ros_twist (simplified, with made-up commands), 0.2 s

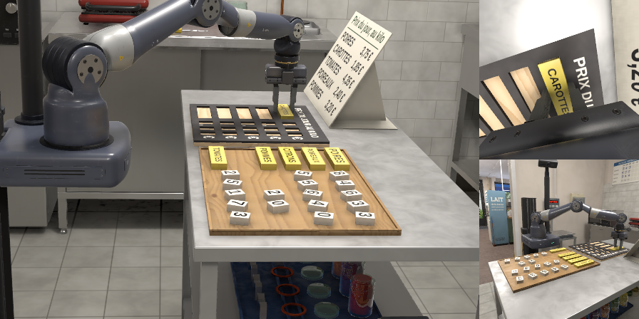R 588 426 32, 0 0 -100, 100 1 0, 35. Base. Camera 267 -1739 594, 9 95 -31, 100 -8 4

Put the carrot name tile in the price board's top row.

twist: {linear: {x: -0.002, y: -0.003, z: 0.000}, angular: {x: 0.03, y: -0.02, z: 0.00}}
gripper: {position: 0.046}
cmd_vel: {linear: {x: 0.000, y: 0.000}, angular: {z: 0.00}}
